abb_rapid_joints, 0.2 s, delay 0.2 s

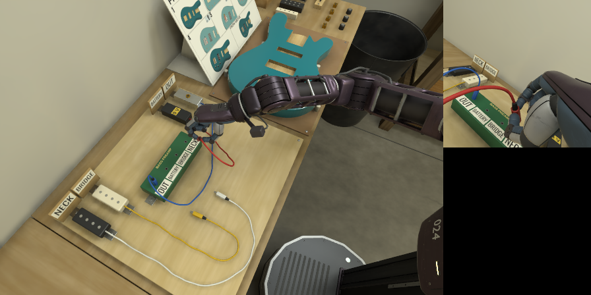R joints 47 42 -45 105 41 -53 44, 586 -97 126, 26 37 -89, 93 16 34, 2, tips 15 28 90, 15 49 92, 5 38 53, -8 35 47, -18 35 43. Torso joints 711. Base. Camera 414 196 656, 18 -48 -86, -93 -38 1
MoveAbsJ [46.7,41.6,-45.0,105.4,41.2,-52.8,43.7], vmax, fine, tool0;
g_MoveTo 2.2;
Set_thumb [14.7,28.3,90.2];
Set_index [15.4,48.7,91.8];
Set_middle [5.4,37.5,53.2];
Set_ring [-8.2,35.4,47.3];
Set_little [-18.3,35.1,43.3];
Set_torso [711.2];
Set_base [0.0,0.0,0.0];

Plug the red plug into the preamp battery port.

MoveAbsJ [45.8,26.9,-38.7,91.1,34.1,-56.6,64.7], vmax, fine, tool0;
g_MoveTo 0.0;
Set_thumb [15.4,38.4,85.7];
Set_index [17.3,39.2,86.3];
Set_middle [5.4,37.0,53.4];
Set_ring [-8.2,36.0,47.2];
Set_little [-17.9,34.4,43.5];
